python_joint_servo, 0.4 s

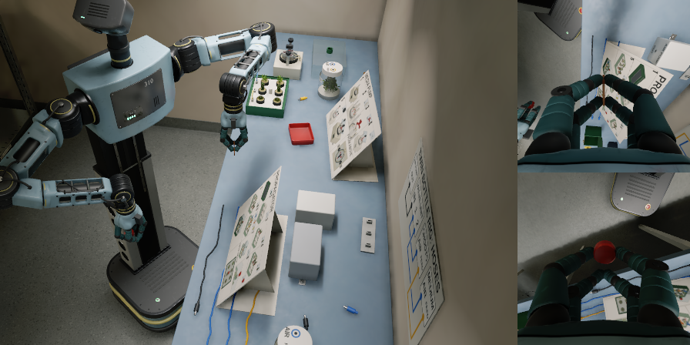R joints 78 73 -104 135 69 -75 -40, 322 -240 180, -1 1 -100, -25 97 1, 24, tips 19 -18 130, 19 22 131, -19 5 130, -19 -6 130. L joints 106 61 -96 132 97 -83 -65, 379 161 348, 10 -10 -99, 71 70 1, 0, tips 19 7 131, 19 -8 130, -19 -7 131, -19 8 131. Torso joints 880. Base. Camera 1232 -665 1425, -47 52 -71, 73 68 2
right.servo_j([1.366, 1.279, -1.816, 2.357, 1.212, -1.306, -0.690])
right.gripper.move(0.024)
right.move_thumb(0.019, -0.018, 0.130)
right.move_index(0.019, 0.022, 0.131)
right.move_middle(-0.019, 0.005, 0.130)
right.move_ring(-0.019, -0.006, 0.130)
left.servo_j([1.844, 1.067, -1.679, 2.298, 1.689, -1.452, -1.135])
left.gripper.move(0.000)
left.move_thumb(0.019, 0.007, 0.131)
left.move_index(0.019, -0.008, 0.130)
left.move_middle(-0.019, -0.007, 0.131)
left.move_ring(-0.019, 0.008, 0.131)
torso.move(0.880)
base.move(0.000, 0.000, 0.000)

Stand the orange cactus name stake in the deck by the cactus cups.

right.servo_j([1.367, 1.278, -1.815, 2.357, 1.212, -1.307, -0.689])
right.gripper.move(0.009)
right.move_thumb(0.019, -0.008, 0.127)
right.move_index(0.019, 0.005, 0.125)
right.move_middle(-0.019, -0.008, 0.123)
right.move_ring(-0.019, 0.008, 0.123)
left.servo_j([1.843, 1.068, -1.679, 2.298, 1.689, -1.452, -1.136])
left.move_thumb(0.019, 0.004, 0.130)
left.move_index(0.019, -0.002, 0.128)
left.move_middle(-0.019, -0.002, 0.129)
left.move_ring(-0.019, 0.002, 0.128)
base.move(-0.027, 0.094, 0.047)
